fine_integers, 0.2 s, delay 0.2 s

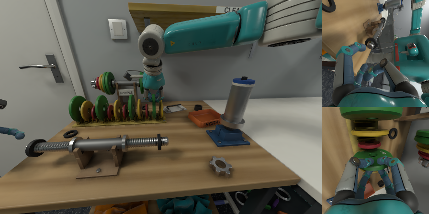R 589 -98 104, 43 -7 -90, 51 -80 31, 15, tips 0 -14 121, 14 0 122, 0 14 122, -14 0 121. L 444 287 89, -30 -91 -27, 43 -38 82, 2, tips 0 -23 85, 36 0 123, 0 -38 123, -36 0 123. Base. Head -14 24. Camera 167 -23 253, 89 -22 -40, -25 -97 0
58945,-9846,10411,27428,8777,5875,1488,0,-1404,12114,1408,0,12197,0,1425,12151,-1435,0,12110,44439,28719,8897,18769,2191,-6059,156,0,-2320,8485,3592,0,12284,0,-3816,12289,-3604,0,12286,0,0,0,-2478,4151

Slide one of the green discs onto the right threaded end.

58945,-9810,10653,27432,8775,5880,2,0,-283,11498,-747,0,10869,0,-590,10923,375,0,11033,44433,28682,8883,18762,2183,-6057,157,0,-2308,8419,3627,0,12290,0,-3806,12284,-3655,0,12273,-5,-1,1,-2472,4154
